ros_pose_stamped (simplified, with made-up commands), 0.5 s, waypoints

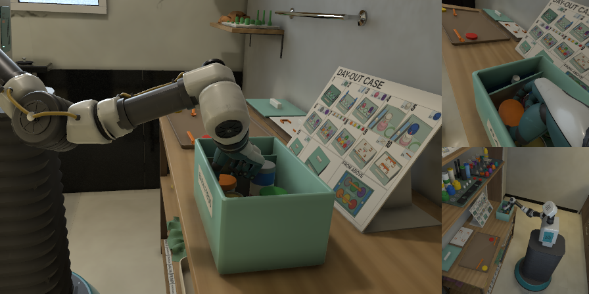R 558 -391 852, -19 28 -94, 83 56 0, 33, tips 16 14 124, 18 77 125, 6 45 63, -10 43 56, -22 42 51. Base. Camera 358 -1092 1186, 24 91 -34, 97 -24 4
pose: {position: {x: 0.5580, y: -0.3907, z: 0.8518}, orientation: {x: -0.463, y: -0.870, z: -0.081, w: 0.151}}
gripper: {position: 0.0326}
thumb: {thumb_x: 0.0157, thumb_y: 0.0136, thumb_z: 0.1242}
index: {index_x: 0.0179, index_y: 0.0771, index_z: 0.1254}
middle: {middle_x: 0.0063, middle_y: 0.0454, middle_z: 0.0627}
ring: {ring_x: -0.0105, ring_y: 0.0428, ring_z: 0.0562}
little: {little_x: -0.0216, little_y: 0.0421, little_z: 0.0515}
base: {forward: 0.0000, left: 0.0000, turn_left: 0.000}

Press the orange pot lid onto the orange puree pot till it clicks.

pose: {position: {x: 0.5569, y: -0.3902, z: 0.8485}, orientation: {x: -0.462, y: -0.870, z: -0.080, w: 0.154}}
gripper: {position: 0.0182}
thumb: {thumb_x: 0.0173, thumb_y: 0.0433, thumb_z: 0.1173}
index: {index_x: 0.0186, index_y: 0.0485, index_z: 0.1171}
ring: {ring_x: -0.0098, ring_y: 0.0422, ring_z: 0.0558}
little: {little_x: -0.0214, little_y: 0.0413, little_z: 0.0513}
base: {forward: -0.0002, left: -0.0001, turn_left: 0.000}
